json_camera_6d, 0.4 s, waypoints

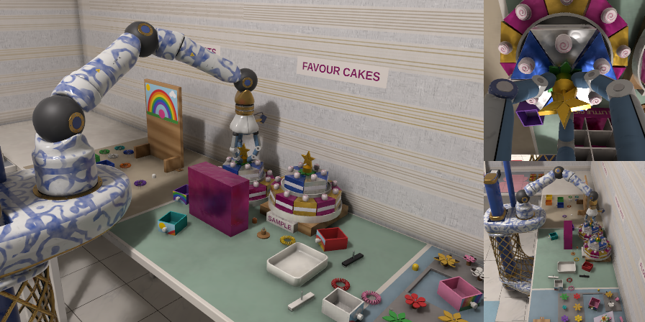R 5 -10 1378, -3 94 35, 29 35 -89, 20, tips 0 -19 145, 16 8 145, -13 11 145. Base. Camera 1391, 2 -93 -36
{"arm": {"position": [0.005, -0.010, 1.378], "rotation": [0.957, -0.079, 0.278, 0.287, 0.345, -0.894], "gripper": 0.020, "thumb": [0.000, -0.019, 0.145], "index": [0.016, 0.008, 0.145], "middle": [-0.013, 0.011, 0.145]}, "base": [0.000, 0.000, 0.000]}

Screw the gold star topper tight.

{"arm": {"position": [0.005, -0.010, 1.381], "rotation": [1.000, 0.025, -0.010, -0.018, 0.357, -0.934], "gripper": 0.005, "thumb": [0.000, 0.001, 0.134], "index": [-0.014, -0.005, 0.125], "middle": [0.011, -0.012, 0.125]}, "base": [0.000, 0.000, 0.000]}
